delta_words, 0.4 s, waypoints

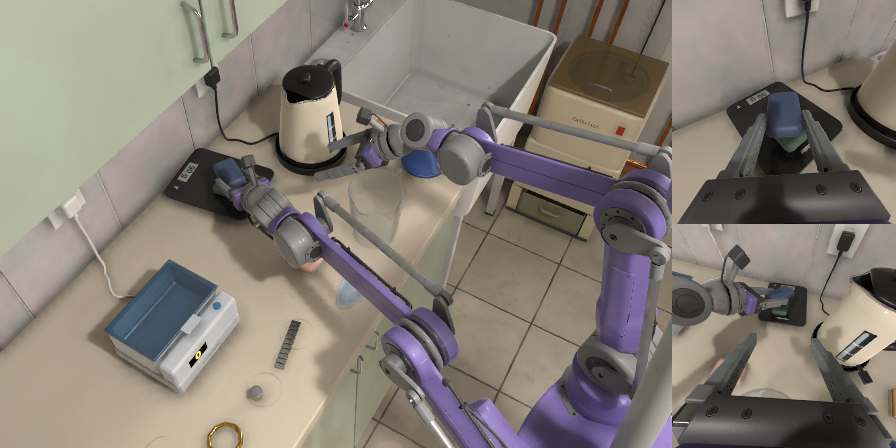R -23 1002 946, -78 58 24, 30 0 95, 80. L -239 1099 987, -46 44 77, 86 -1 52, 51. Camera 1180, 0 79 61, 100 1 0

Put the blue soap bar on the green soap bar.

R left 1 L left 1 down 6 close 10
